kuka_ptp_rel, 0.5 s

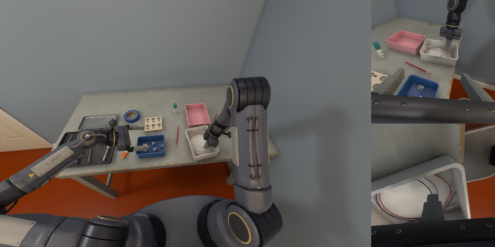R joints -14 50 -32 104 32 36 64, 449 -195 867, -4 25 -97, -99 12 7, 0. L joints 72 64 80 113 148 -40 -65, 449 135 1037, 23 -86 -46, -97 -25 -1, 110. Torso joints 582. Base. Camera 49 -10 1592, 63 -9 -77, -15 -99 0

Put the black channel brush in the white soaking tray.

R: PTP_REL {A1 -17.75, A2 9.03, A3 -11.32, A4 5.50, A5 10.58, A6 -6.39, A7 35.76}
